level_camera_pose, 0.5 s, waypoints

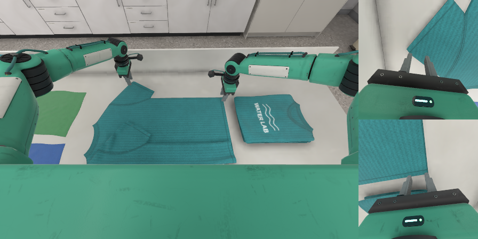R 236 637 507, 0 100 0, -1 0 100, 35. L -286 639 624, -1 100 0, 1 0 -100, 34. Base. Head 0 60. Camera 1490, 0 87 49, 100 0 0
R559659377500600500499500600035 L429660406499600500501500400034 B500500500 E500500

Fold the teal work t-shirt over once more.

R558668377501600500499500600035 L430669407499600500501500400034 E500499
